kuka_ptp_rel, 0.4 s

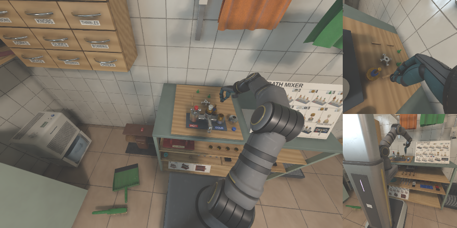R joints 28 39 13 73 27 49 -67, 602 -96 871, -1 1 -100, 84 54 -1, 0, tips 13 32 104, 17 44 105, 3 44 105. Torso joints 438. Base. Camera 16 165 1405, 63 6 -77, 9 -100 0

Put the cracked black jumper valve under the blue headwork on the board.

PTP_REL {A1 -4.40, A2 10.90, A3 -3.23, A4 -10.40, A5 -1.79, A6 -4.26, A7 7.07}
